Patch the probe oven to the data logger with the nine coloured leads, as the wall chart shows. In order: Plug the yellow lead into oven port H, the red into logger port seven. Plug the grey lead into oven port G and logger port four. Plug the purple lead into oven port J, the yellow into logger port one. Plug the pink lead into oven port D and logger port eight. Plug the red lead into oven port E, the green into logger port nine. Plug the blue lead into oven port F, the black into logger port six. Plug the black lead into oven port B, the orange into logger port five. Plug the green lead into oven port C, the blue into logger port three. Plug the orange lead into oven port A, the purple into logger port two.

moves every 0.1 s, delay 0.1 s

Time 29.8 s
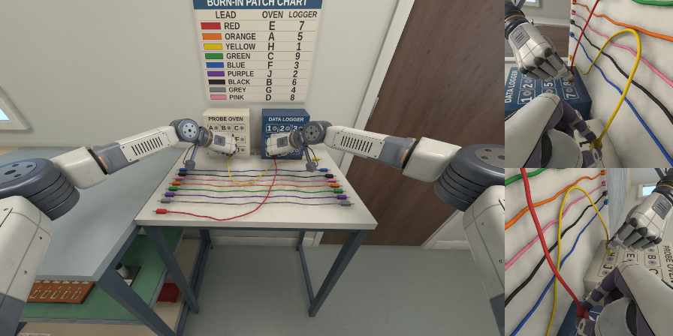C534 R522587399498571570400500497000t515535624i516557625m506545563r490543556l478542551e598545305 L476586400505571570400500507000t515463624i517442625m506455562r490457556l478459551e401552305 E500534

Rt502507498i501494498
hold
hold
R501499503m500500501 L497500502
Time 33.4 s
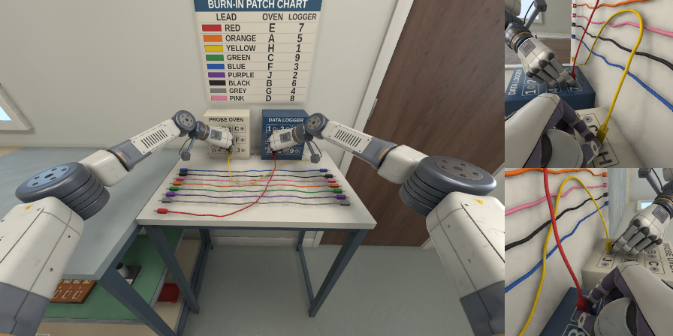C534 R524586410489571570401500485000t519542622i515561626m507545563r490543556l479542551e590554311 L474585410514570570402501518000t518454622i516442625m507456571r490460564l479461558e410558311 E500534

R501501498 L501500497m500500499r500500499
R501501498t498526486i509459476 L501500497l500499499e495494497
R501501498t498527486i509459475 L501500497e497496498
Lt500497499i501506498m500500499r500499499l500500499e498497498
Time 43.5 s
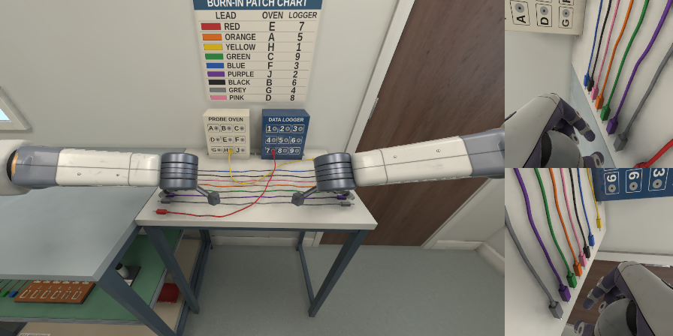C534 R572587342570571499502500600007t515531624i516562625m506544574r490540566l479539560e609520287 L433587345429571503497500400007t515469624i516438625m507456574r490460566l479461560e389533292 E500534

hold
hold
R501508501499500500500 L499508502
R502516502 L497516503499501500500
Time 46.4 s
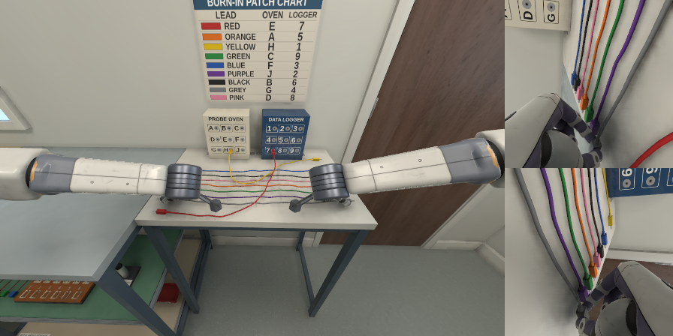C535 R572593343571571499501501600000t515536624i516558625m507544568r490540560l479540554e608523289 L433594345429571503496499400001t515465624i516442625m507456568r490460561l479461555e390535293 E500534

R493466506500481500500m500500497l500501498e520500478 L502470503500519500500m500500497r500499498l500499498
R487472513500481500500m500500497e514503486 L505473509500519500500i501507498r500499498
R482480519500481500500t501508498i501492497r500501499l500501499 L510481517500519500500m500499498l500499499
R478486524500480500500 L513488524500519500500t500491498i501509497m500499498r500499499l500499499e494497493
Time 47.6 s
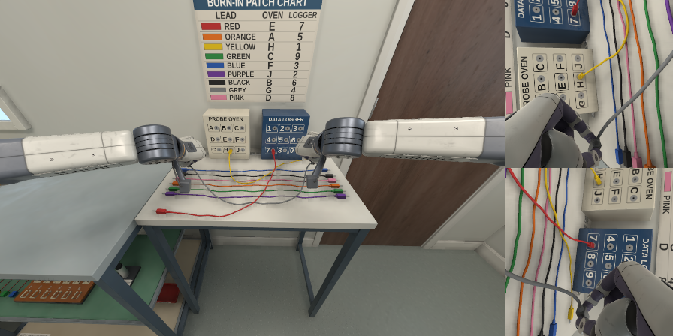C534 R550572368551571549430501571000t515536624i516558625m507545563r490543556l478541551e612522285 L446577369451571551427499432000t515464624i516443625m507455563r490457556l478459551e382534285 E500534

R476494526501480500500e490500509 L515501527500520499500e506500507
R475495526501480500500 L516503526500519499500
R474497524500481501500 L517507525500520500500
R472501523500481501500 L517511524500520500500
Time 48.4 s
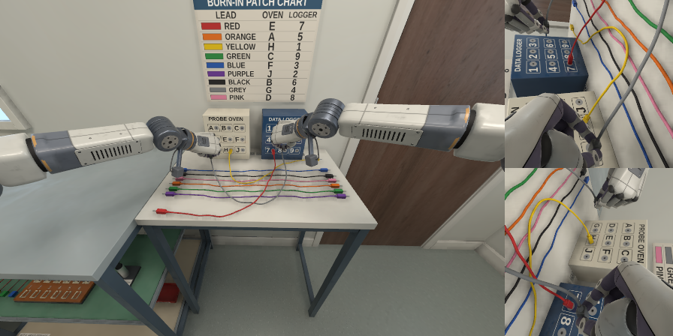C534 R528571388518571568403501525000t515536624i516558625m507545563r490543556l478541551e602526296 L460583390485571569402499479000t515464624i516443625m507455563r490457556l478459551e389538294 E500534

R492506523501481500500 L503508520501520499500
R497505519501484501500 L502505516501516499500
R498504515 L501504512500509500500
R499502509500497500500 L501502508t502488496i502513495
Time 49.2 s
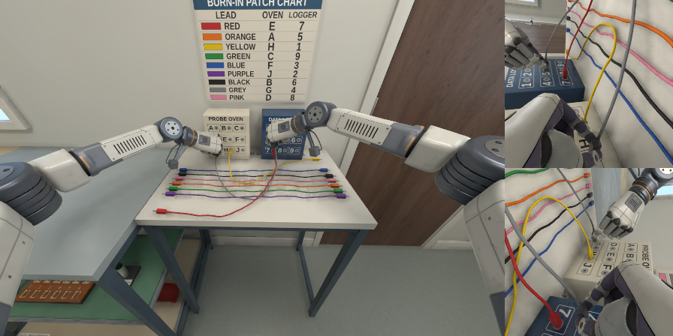C534 R522573399498571570400500497001t516536624i516558625m507545563r490543556l478542551e597541305 L463587401505571570400500507001t515465624i516442625m507455563r490457556l478459551e395552301 E500534

Rl501499501
R500500500r500500501
R501501504 L500500502
R502501508 L500501505
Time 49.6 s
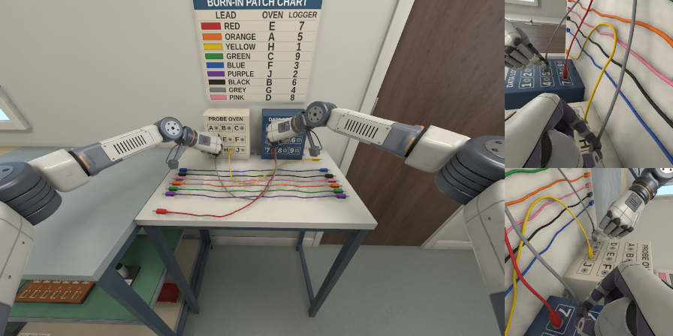C534 R522573400498571570400500497001t516535625i516558626m507545563r490543556l478541551e597541305 L463587401505571571400500507002t515465624i516443625m507455563r490457556l478459551e395552301 E500534

R501501509 L501501506
R501501508 L501501506
R500500505 L500499505
R500499504 L500500503e503499502
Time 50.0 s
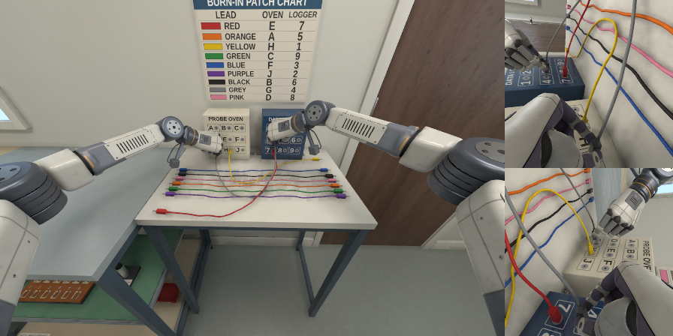C534 R523574403498571570400500497001t516535625i516558626m507545563r490543557l478541552e595543306 L463587403505571571400500507002t515465624i516443625m507455563r490457556l478459551e397552302 E500534

R500500504 L500500503e503498502
R500500503t499507497m500499501 L500500503e503498502
Re498497501
R500500502i502491497 L500500502t500493498i501507498m500500501
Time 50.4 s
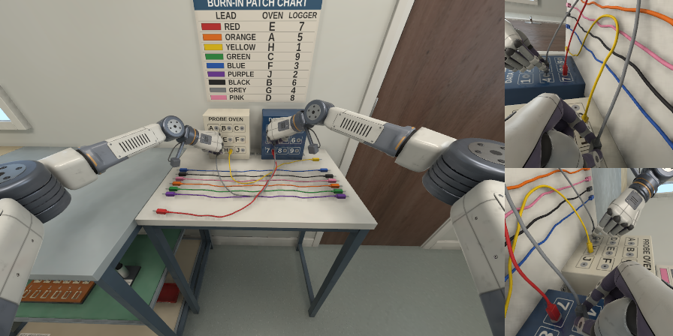C534 R523574404498571570400500497001t517535624i516558626m507545563r490543557l478541552e594543307 L463587404505571570400500507002t516465624i516443625m507455563r490457556l478459551e398552303 E500534

Ri501492497 Lt500491498i501509497
Rt500508498i502491497m500501499r500500499 Lt500489497i502511496m499500500
Rt500511497i501490496 Lt500488496i502512495m500500499
Rt500512496i502488495 Lt500486496i502514495
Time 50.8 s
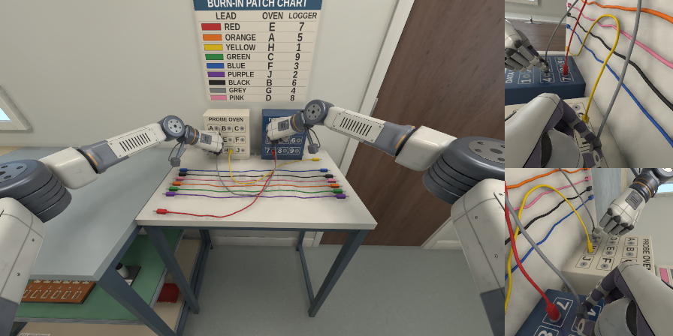C534 R523574404498571570400500497001t516535624i516557625m507545564r490543557l478541552e593543307 L463587404505571571400500507001t516465624i516443625m507455564r490457556l478459551e398552304 E500534

Rt500514496i502486495 Lt501485495i503515494
Rt501516495i503485495l500501499
Rt501521492i504480491 Lt501480492i504520491
R501501502t503532484i506468482m500499501l500500501 L499501502500501500500t502472487i504528485m500500501
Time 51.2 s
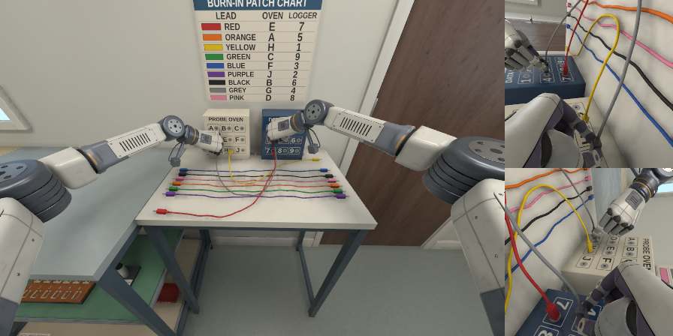C534 R523574404498571570400500497001t516536624i516558625m507545563r490543556l478542551e593543307 L463587404505571571400500507000t516464624i517443625m507455563r490457556l478459551e398552304 E500534

R502502503500499500500t504535481i507465479l500500501 L498502503t503467484i506532482
R502502504500498500500t504536481m499500500 L498502505500502500500t503466482i507534480
R502502506500498500500i507465479l500500499 L498502506m500500499
R502503507500498500500t503535482 L498503507500502500500
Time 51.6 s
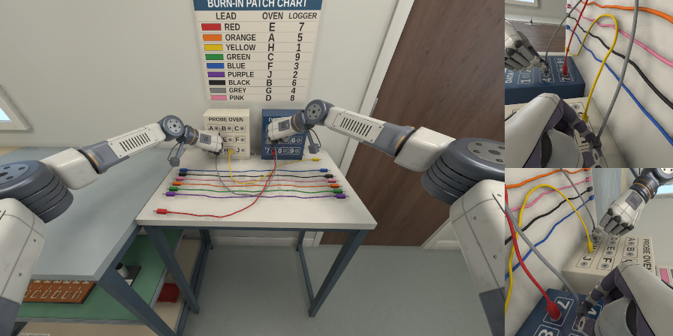C534 R523574405497571570400500495000t516537624i516557625m507545564r490543556l478542552e593543307 L463587405506571570400500509000t516463623i516443625m507455563r490457556l478459551e399553304 E500534

R503504508500497500500 L498504508500503499500
R503504508500497500500 L497503508500503499500
R504504510500497500500 L497503510500503500500
R505504513500497500500 L496504513500503501500
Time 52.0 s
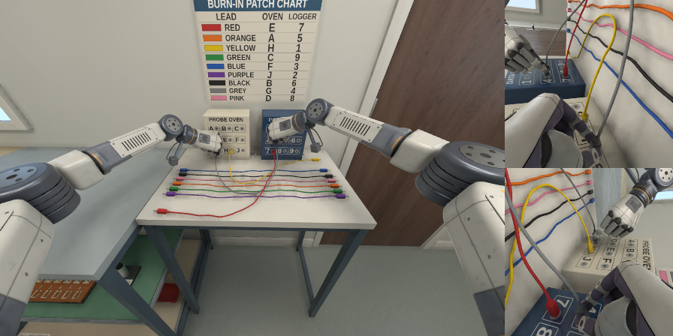C534 R523574406494571570400500491000t516537624i516557625m506545563r490543556l478542551e592546309 L462587407509571570401501512000t516463623i516443625m507455562r490457556l478459551e401555306 E500534

R506505515500497500500 L495505515501503501500
R506506517500498500500 L495505516501502500500
R506506518500499500500t503535481 L495506516500502500500
R505506513500499499500t502533482
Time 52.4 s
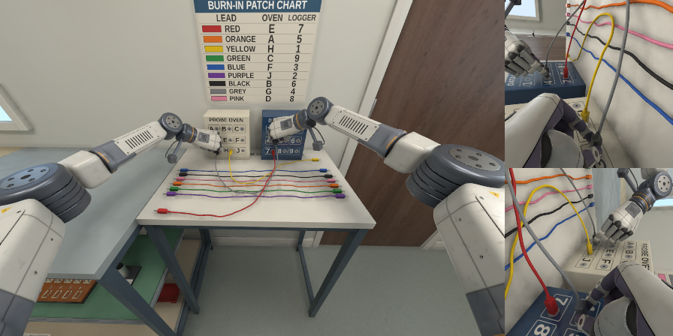C534 R524574409490571570401499487000t518539623i516559625m506545563r490543556l478542551e589548311 L462587409512570570401500517000t518461622i516441625m507455562r490457556l478459551e404556308 E500534

hold
Rt501530483
hold
hold
R503504504 L497503505
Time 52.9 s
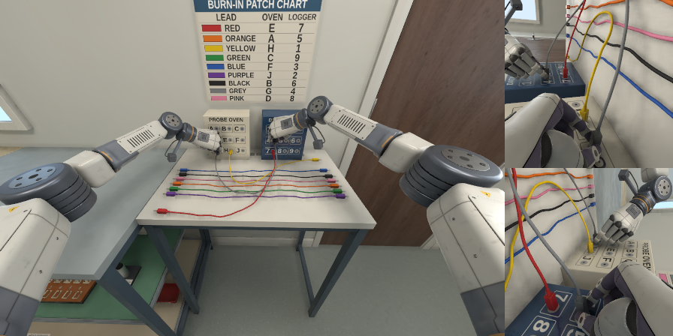C534 R524574410489571570401500485000t519541623i516560626m506545563r490543556l478542551e588548311 L462587410514571570402500519000t518460622i516440625m507455562r490457556l478459551e405557309 E500534

R501501499 L500501499
R500500497 L501500497
R500500497500501500500
R501500499t501531483i508461477 L500500499t503473486i507534482
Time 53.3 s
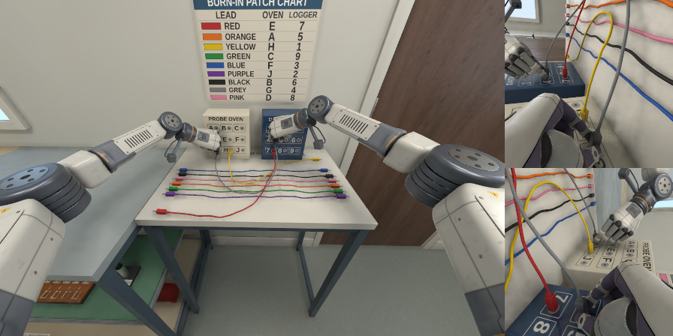C535 R524574408490571570401500486000t518540623i516560626m506545563r490543556l478542551e589547309 L462587408513570570402500518000t517460622i516440625m507455562r490457556l478459551e403556306 E500534

R501500501 L500500501t502480492i505527488m500499499r500499499l500499499
Lt501487495i504520492
Lt500488496i503519493
Lt500487495m500500501
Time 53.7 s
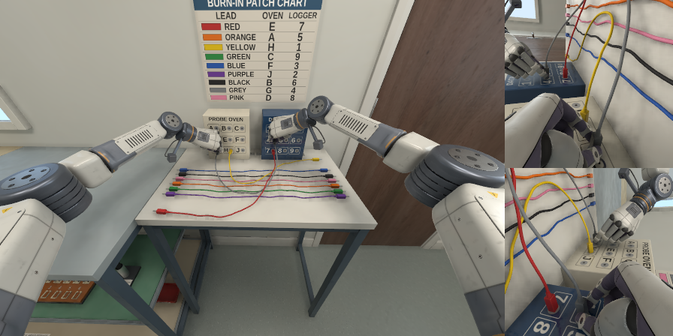C534 R524574408490571570401500486000t518540623i516560626m506545563r490543556l478542551e589548309 L462587408513570570402500518000t517461623i517440626m507454562r490457555l478458550e404556307 E500534

Lt500485494i502520492
Lt501480492i504523490
Rt500522490i505471486 Lt501485494i504518493
Rt500507498i501491498 Lt500496499i500506499
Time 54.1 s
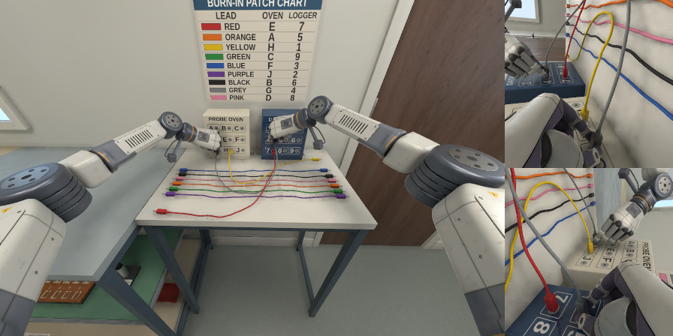C534 R524574408490571570401500486000t518540623i516560626m506545563r490543556l478542551e589548309 L462587408513570570402500518000t517461623i519440626m507454562r490457555l478458550e404556307 E500534

Rt500499500i500501500 Lt500502500i497499499m500500499
Rt500497500i499503500 Lt500504500i498498499
Rt500496499i500504499 Lt500504500i499498499
R500500501t500497500
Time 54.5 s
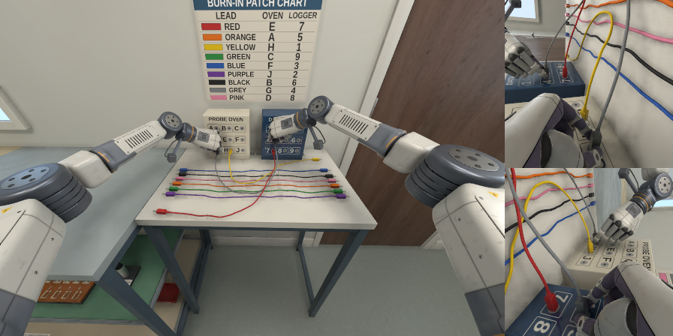C534 R524574408490571570401500486002t518537623i516563626m506545563r490543556l478542551e589548309 L462587408513571570402500518003t518464623i516437626m507454562r490457555l478458550e404556307 E500534

Li499499500m500500501r500500501
hold
R499500499t499498500i499499500 L501500499500499500500
R498501494500502500500 L501500495500498500500t499502501m500502503r500501502l500500502
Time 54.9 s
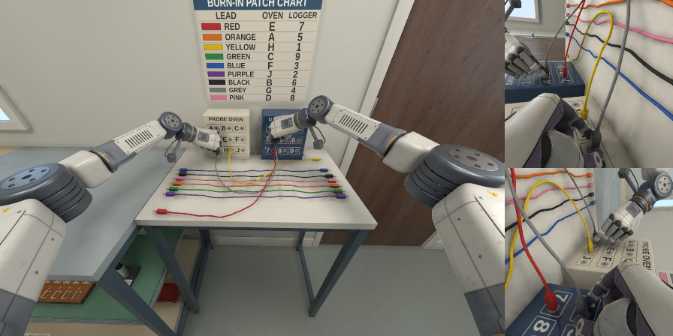C534 R524574408490571570401500486005t519535623i516565625m506545563r490543556l478542551e589548309 L462587408513571570402500518006t517466623i515436625m507454562r490457556l478458550e404556307 E500534

R498502489500504500500e512491493 L502501490500496500500t498503501m500501503r500502506l500501504
R497501486500505500500t499498501i500499500m500498503r500498504l501498504 L502501487500495500500i500501500m499500505r500501504l501502504
R497501485500505500500t498497501m500497505r500499504l500499503 L503501486500495500500t499502501m499500504r500502506l501503506e486491491
R496502485500505500500i500498500m500500506r500498507l501498506 L502502487500495500500m500503505r500501505l501502504
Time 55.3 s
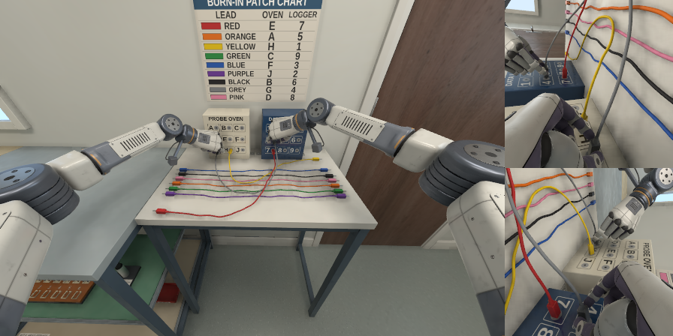C534 R523574404494571570400500491006t517533623i515565625m506543564r490542558l478540553e593544307 L463587405509571570401500512008t516468624i515436625m506455567r490458561l478459554e400555304 E500534

R497502487500505500500t498498501m500500504l500499503 L502502488500495500500m500502505r500502503l500500503
R498501492m500500503r500500503l500500503 L502501492r500500502l501500502
Rm500500502r500500502l501500502
R500501500m500500502r500500502l501499502 Lm500499502
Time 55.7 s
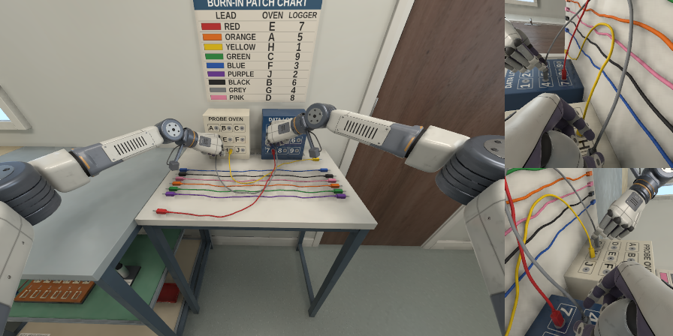C534 R522574400498571571400500497008t515530625i515564625m506542570r490541564l478540557e597541305 L463587401505570571400500507008t516469625i515437625m506458572r490460565l479461559e395552301 E500534

Rm500500502l501500502
Rt500502500i500499500m500501504r500500501l500500501 Lt500498500i500501500m500499502
Rt500506500i501495500r500500501l500500501 L500500499t499494500i500505500
hold
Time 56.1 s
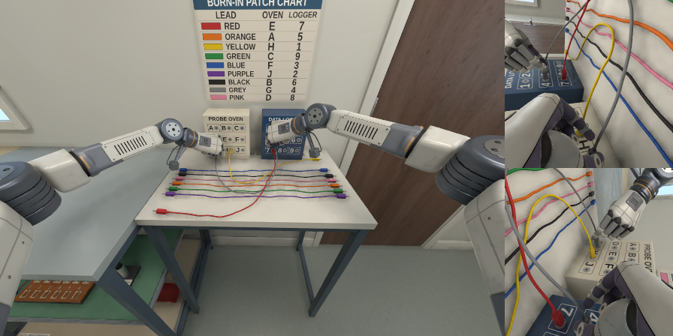C534 R522575400498571571400500497007t515531625i515563626m506543573r490540566l479539559e597541305 L463587401505570571400500507007t516468625i515437626m506457574r490460566l479461559e395552301 E500534

R500500500t500505500i501494500 Lt500495500i501506500
Rt500505498i500495498 Lt501495499i501505499
Rt501512496i502488496m500500497r500500497l500501498 Lt501489496i502511496m500500497r500500498l500500498
Rt500501500i500500501m500500501r500499500l501500500 Lt500499500i499500500m499500500r500500501l500500501
